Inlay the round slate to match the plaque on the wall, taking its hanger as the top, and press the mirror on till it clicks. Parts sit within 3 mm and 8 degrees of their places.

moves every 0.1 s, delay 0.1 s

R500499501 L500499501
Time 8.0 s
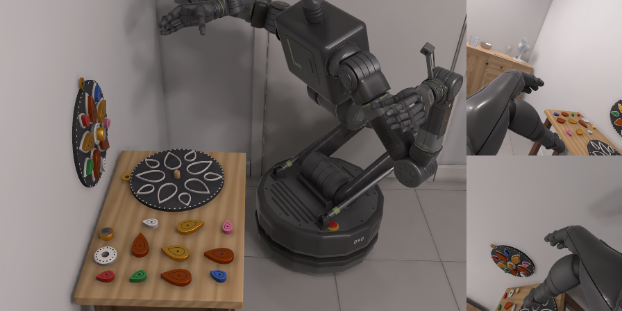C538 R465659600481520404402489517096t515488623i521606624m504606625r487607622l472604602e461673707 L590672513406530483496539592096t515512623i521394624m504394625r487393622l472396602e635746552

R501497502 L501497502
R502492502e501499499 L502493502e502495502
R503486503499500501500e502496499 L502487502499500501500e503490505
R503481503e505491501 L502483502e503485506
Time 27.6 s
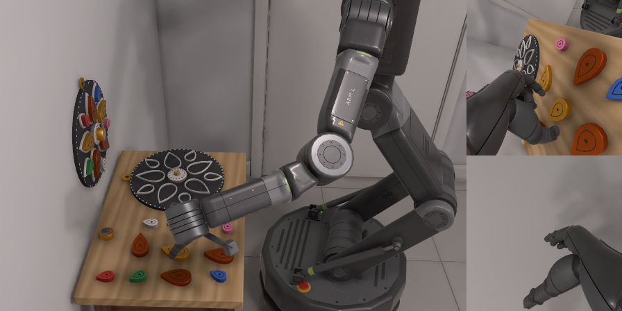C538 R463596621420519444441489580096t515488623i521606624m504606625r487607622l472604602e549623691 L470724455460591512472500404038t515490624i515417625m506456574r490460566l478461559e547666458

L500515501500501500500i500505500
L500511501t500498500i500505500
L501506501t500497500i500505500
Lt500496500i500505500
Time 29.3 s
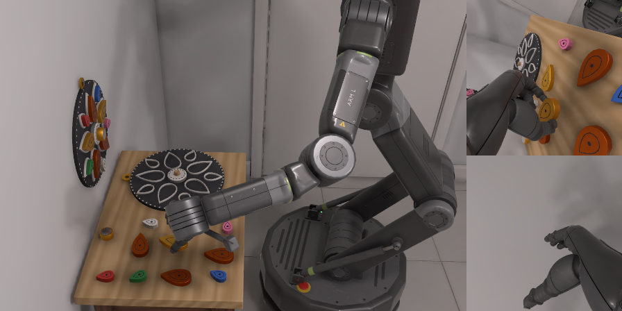C538 R462597621420520444441489580096t515488623i521606624m504606625r487607622l472604602e549623691 L469722457459591509479500402021t515479624i515430626m506456569r490460561l479461555e550667458

L490489553500460500500e536527514
L488494556500458501500m500500497r500499498l500499498e526536528
L487496555500458501500e514538536
L486499552501460501500e502536542
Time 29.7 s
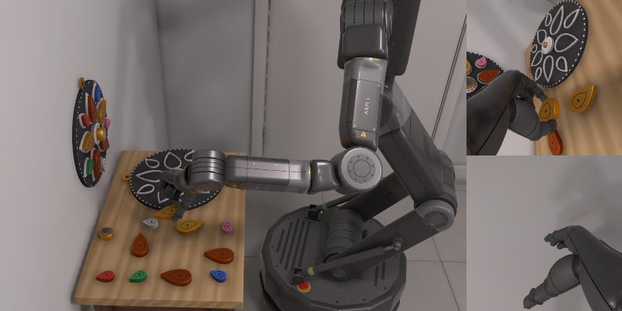C538 R463596621420519444441489580096t515488623i521606624m504606625r487607622l472604602e549623691 L465717477462591485533498406021t515479624i515431626m506456565r490460558l479460553e564678464

L486503550501462501500m500499498r500499499l500499499e494532546
L487506549500462501500e486524542
L488511544500465501500e483520542
L490518537500470501500r499499499l500499499e486520550
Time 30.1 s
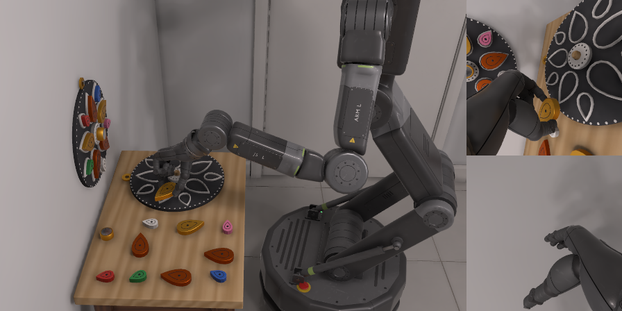C538 R462596621420519444441489580096t515488623i521606624m504606625r487607622l472604602e549623690 L460718499476591467580499440021t515479624i515431626m506456563r490459557l478459552e562692482

L493517526500479501500
L497508512499490500500
hold
hold
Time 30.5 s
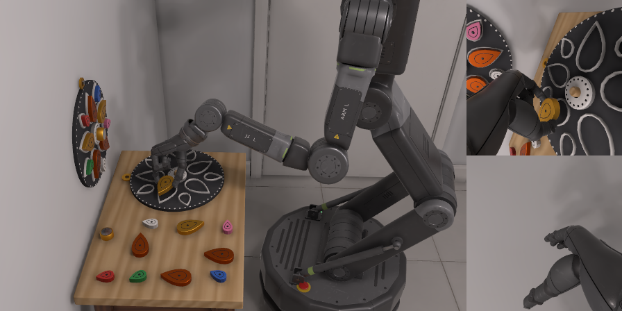C538 R462597621420519444441489580096t515488623i521606624m504606625r487607622l472604602e549623690 L457724510487591460595500468021t515479624i515431626m506455562r490458556l478458551e558698498

hold
L501499500
hold
L502499500
hold
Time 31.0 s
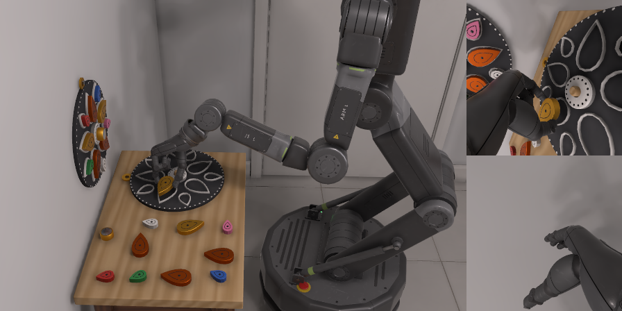C538 R462597621420519444441489580096t515488623i521606624m504606625r487607622l472604602e549623690 L457724510487591460595500468021t515479624i515431626m506455562r490458556l478458551e558698498

hold
L500499500
hold
L501500500
L501504500
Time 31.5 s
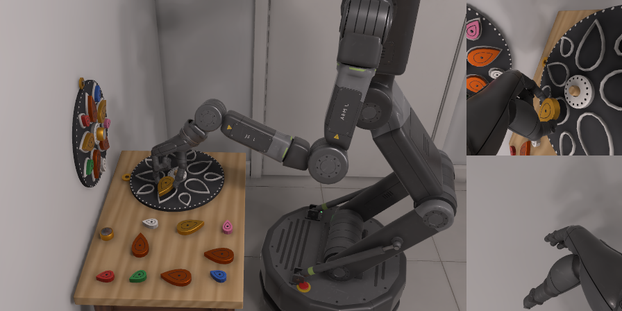C538 R462597621420519444441489580096t515488623i521606624m504606625r487607622l472604602e549623690 L457724509487591460595500468021t515479624i515431626m506455562r490458556l478458551e558698498

L502509499500499500500
L502509500
L501506500
L500503500t502485497r500499499
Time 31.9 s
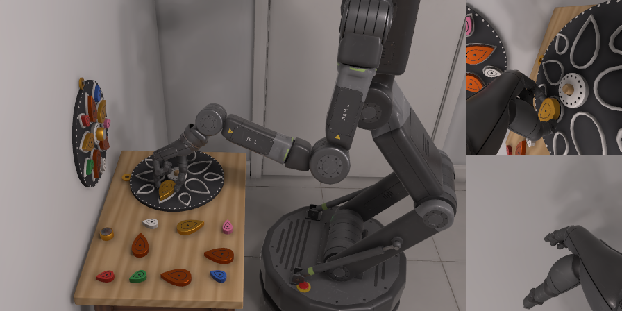C538 R462597621420519444441489580096t515488623i521606624m504606625r487607622l472604602e549623690 L458728509487591460595499469021t515479624i515431626m506455562r490458556l478458551e559698499

hold
hold
L501500500t501489498i501511497
L501501500t500496499i500504499
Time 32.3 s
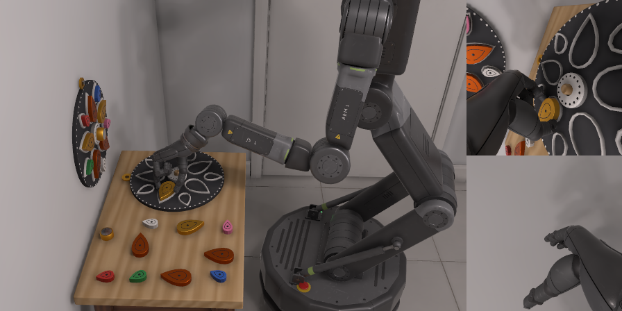C538 R463597621420519444441489580096t515488623i521606624m504606625r487607622l472604602e549623690 L458729509487591460595500469021t516479624i515431626m506455562r490457555l478458551e559698499

Lt500501500i500499500
L501499500t500501500
L501497500t500502500i500498500
L500494500t500502500i500498500
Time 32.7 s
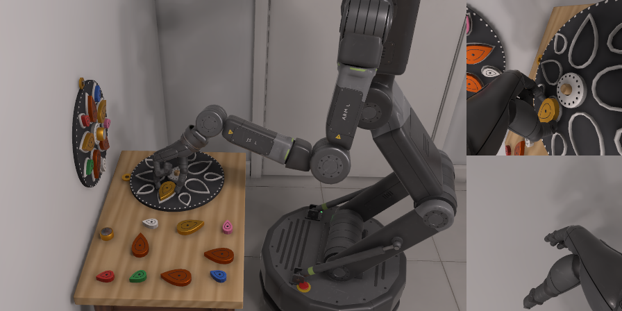C538 R463597621420519444441489580096t515488623i521606624m504606625r487607622l472604602e549623690 L458728509487591460595500469024t515481624i515429626m506455562r490457555l478458551e559698499

L500484500t500505500i500493500m500500502r500501502l500501501
L500474498500499501500t500509500i500489500m500501506r500501504
L497474487500496501500t500506500i500491500m500502507r500503505l501502505
L494480473500493500500t500503500m500501507r500501506l501501504
